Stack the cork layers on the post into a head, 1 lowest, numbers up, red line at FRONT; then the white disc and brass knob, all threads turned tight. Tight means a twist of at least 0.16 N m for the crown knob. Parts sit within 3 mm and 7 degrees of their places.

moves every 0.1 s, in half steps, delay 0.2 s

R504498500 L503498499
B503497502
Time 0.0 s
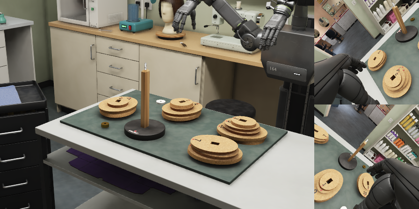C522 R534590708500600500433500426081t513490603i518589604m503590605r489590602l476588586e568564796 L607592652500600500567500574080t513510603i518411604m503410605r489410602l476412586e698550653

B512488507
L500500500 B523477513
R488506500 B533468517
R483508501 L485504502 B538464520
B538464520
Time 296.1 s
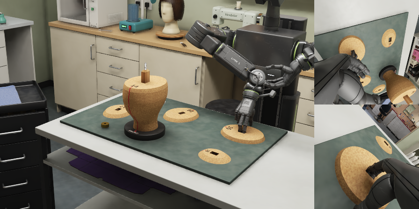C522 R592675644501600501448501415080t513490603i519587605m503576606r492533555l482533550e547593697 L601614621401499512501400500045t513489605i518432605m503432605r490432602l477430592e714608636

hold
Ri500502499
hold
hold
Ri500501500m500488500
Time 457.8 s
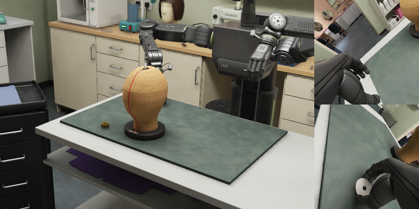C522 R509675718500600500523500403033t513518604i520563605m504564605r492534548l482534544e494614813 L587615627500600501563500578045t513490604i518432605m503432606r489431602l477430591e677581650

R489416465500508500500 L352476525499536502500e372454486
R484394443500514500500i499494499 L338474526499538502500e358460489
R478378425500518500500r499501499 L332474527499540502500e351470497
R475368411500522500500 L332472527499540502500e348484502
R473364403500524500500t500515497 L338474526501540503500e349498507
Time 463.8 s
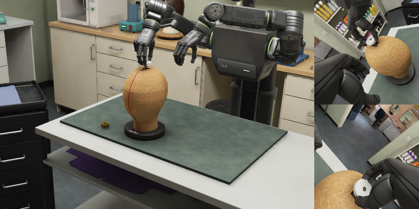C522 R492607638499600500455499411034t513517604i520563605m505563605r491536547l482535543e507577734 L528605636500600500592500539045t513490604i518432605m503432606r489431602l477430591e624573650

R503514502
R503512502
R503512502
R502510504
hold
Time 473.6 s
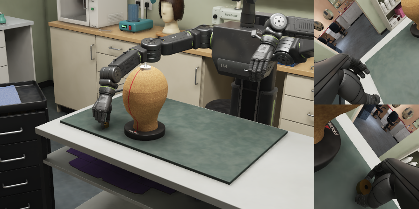C522 R453675648500600500471500404018t513520605i512565606m505537563r492534556l482533550e497620733 L592616627499600500560500580045t513490604i518432605m503432606r489431602l477430591e681584651

Rt500500499
Rt500505499i501495499
Rt500511497i501489498m500500498r500500498l500500499
Rt501516496i502484496m500500497l500500498
Rt501517495i502482496r500500497l501500498
Rt502515496m500500497l501500498
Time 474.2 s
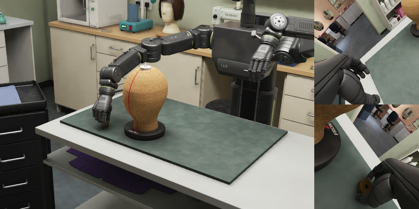C522 R453675648500600500471500404014t512523605i512563606m505537562r492534555l482533550e497620733 L592616627499600500560500580045t513490604i518432605m503432606r489431602l477430591e681584651

Rm500500497r500500498l501501498
Rr500500498
Rt501514496m500500497r500500498l500500498
hold
Rm500500497r500500498l500500498
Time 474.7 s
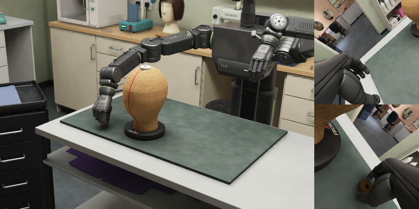C522 R453675648500600500471500404013t513524604i512563606m505537556r492534551l482533546e497620733 L592616627499600500560500580045t513490604i518432605m503432606r489431602l477430591e681584651

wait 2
R502498504m500501498r500501498l500501498 L488496504500504500500
R502492504 L472494506500506500500e476480497
R502480504 L443490512500514500500e450466493
R502462504t500510497i502487497r500501499l500501499e496474502 L412484516500520500500e425456488
R506434501500498500500t500506498i502491498 L380478522500528500500e397452483
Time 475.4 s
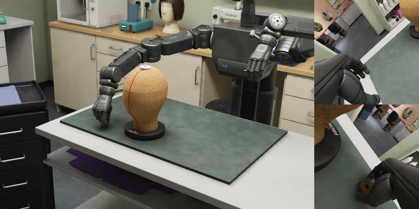C522 R453674648500600501471501404014t513524605i512562606m505538553r492534548l482534543e497619733 L586615628500600501563500577045t513490604i518432605m503432606r489431602l477430591e678581650

R511408502m500500501 L356476526500534500500e374454483
R517378499500496500500t500510498l500500501 L341474528499538502500e358460486
R524356496t501512497i501490498r499501500 L333472530499540502500e350472491
R529340495500496500500t501514497i501488498 L331472529498540503500e346484498
R532332494500496500500t501515496i501486497m500500499 L334472528498540503500e344496504
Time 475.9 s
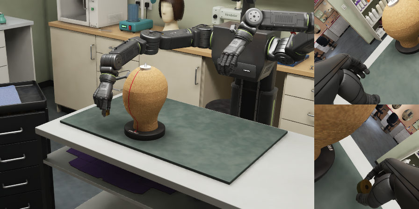C522 R455656648500600500473501404015t512522605i513561605m505538554r492535548l482535543e495608736 L560611631501600501578499563045t513490604i518432605m503432606r489431602l477430591e654572647

R541332490500494500500t501516496i501485497l500500499 L352476525500536504500e359506511
R551336487500494500500t502516495i502483496r500500499 L375480523501530503500
R569348480500494500500 L411486518501522503500
R589360475500494500500 L445488513499514502500
R603374470500494500500 L472494506499508502500
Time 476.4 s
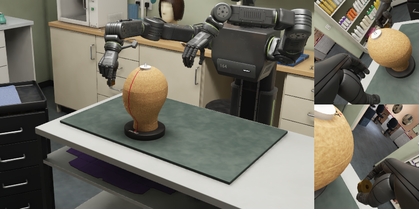C522 R464621644500600500476500403014t513523604i513561606m505538553r491536547l481535543e500593733 L530606636501600501591499542045t513490604i518432605m503432606r489431602l477430591e628572649

R612388468
R603408470500496500500 L499498502
R583430477
R556454486
R533472492
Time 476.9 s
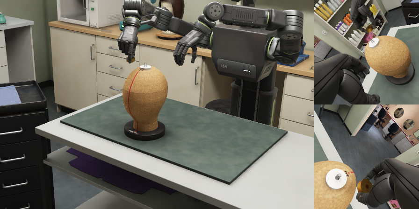C522 R482602639500600500479500402014t513523604i513562606m505538553r491536547l481535543e508582729 L528605636500600501592500540045t513490604i518432605m503432606r489431602l477430591e624573650

hold
R506494501500498500500
hold
hold
hold
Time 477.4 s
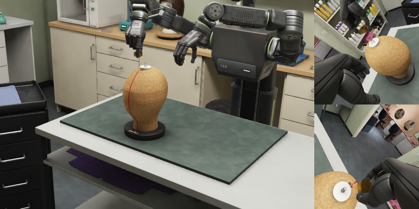C522 R485599637500600501480501402014t513523604i513562606m505538553r491536547l481535543e511581727 L528605636500600501592500540045t513490604i518432605m503432606r489431602l477430591e624573650

hold
R508502505e499496506
R517506506499500502500
R530510509498500503500
R538516512500500504500t503515496i501484496
R538520512500500504500
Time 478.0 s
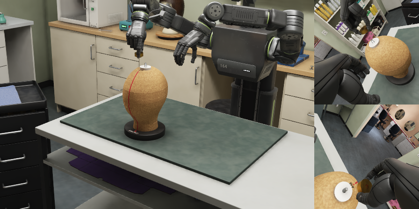C522 R488600638499600500480500402014t513523604i513562606m505538553r491536547l481535543e509579729 L528605636500600501592500540045t513490604i518432605m503432606r489431602l477430591e624572650

R532522508500500504500
R522516507
R513512506
hold
R503502502
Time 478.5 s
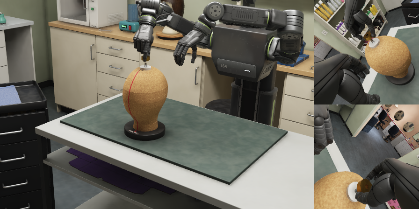C522 R493604639496600500480499402014t515523605i512561605m505538553r491536547l481535543e506579734 L528605636500600501592500540045t513490604i518432605m503432606r489431602l477430591e624573650

Rt500515495
hold
hold
hold
R501500503
R501502503
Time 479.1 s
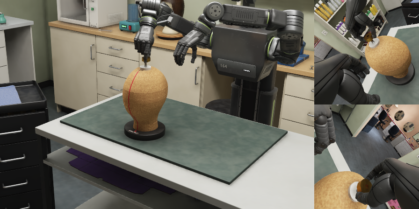C522 R493604639497600500480499402014t515523604i512561605m505538553r491536547l481535543e505579734 L528605636500600501592500540045t513490604i518432605m503432606r489431602l477430591e624573650

R501506503t499515496
R502508501
R503512502
R503512502
R502512504
